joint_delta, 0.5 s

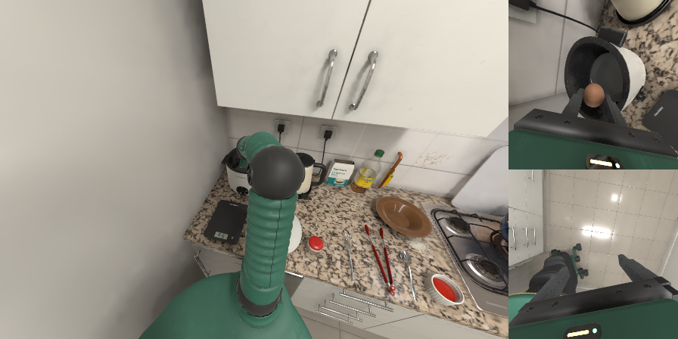R joints 43 8 0 86 0 86 -44, 344 -463 328, 0 0 -100, 0 -100 0, 110. L joints 59 12 -36 112 28 18 -126, 59 743 239, 1 66 -75, -19 -73 -65, 42. Torso joints 674. Base. Head 85 42. Camera 40 86 767, 6 74 -67, 100 -9 0

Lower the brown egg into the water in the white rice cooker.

R500500500500500499500500 L515514515484516502489495 B500500500
